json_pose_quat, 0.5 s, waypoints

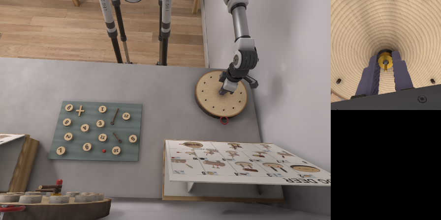R 579 395 829, 0 -1 -100, 93 -36 0, 19. Base. Camera 970 70 1558, -38 7 -92, 5 100 5
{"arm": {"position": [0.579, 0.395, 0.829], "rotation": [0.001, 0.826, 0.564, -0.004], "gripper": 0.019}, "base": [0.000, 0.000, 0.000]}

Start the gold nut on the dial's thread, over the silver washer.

{"arm": {"position": [0.580, 0.396, 0.828], "rotation": [0.006, 1.000, -0.002, -0.003], "gripper": 0.010}}
